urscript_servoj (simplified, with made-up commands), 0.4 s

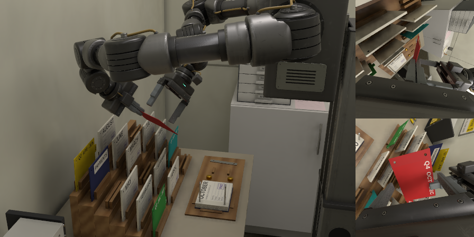R joints 79 28 -102 128 -41 -45 -156, 450 -18 297, 41 55 -73, 44 58 68, 110. L joints 81 13 -94 65 -67 39 110, 519 8 302, -43 -59 -68, -41 -55 73, 1. Torso joints 933. Base. Camera 101 1290 830, 21 -90 -38, -98 -22 0
right: servoj([1.3754, 0.4809, -1.7823, 2.2257, -0.7170, -0.7794, -2.7200])
right: rq_move(1)
left: servoj([1.4131, 0.2265, -1.6321, 1.1411, -1.1614, 0.6829, 1.9201])
left: rq_move(253)
set_torso([0.933])
set_base([0.000, 0.000, 0.0000])

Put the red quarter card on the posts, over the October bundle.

right: servoj([1.3297, 0.4448, -1.7809, 2.1465, -0.6777, -0.7690, -2.7943])
left: servoj([1.4132, 0.2264, -1.6311, 1.1441, -1.1613, 0.6807, 1.9218])
left: rq_move(255)
set_base([0.000, 0.000, -0.0004])
